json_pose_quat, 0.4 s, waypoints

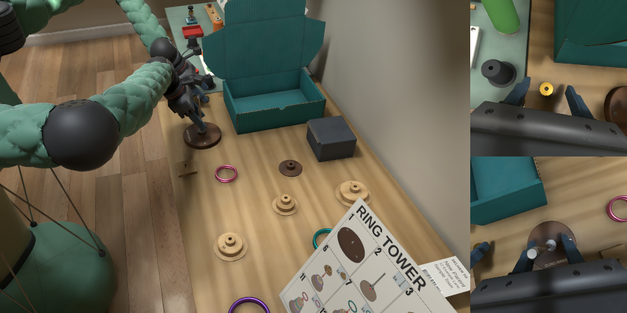R 660 263 70, 47 16 -87, 33 -94 1, 50. L 620 463 35, 57 15 -81, 26 -97 0, 70. Base. Camera 963 -679 816, -15 72 -68, 98 18 -2
{"right": {"position": [0.660, 0.263, 0.070], "rotation": [0.041, -0.952, -0.164, -0.254], "gripper": 0.050}, "left": {"position": [0.620, 0.463, 0.035], "rotation": [0.040, -0.943, -0.124, -0.305], "gripper": 0.070}, "base": [0.000, 0.000, 0.000]}

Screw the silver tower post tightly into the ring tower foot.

{"right": {"position": [0.660, 0.263, 0.030], "rotation": [0.052, -0.946, -0.200, -0.251]}, "left": {"position": [0.619, 0.463, 0.035]}}
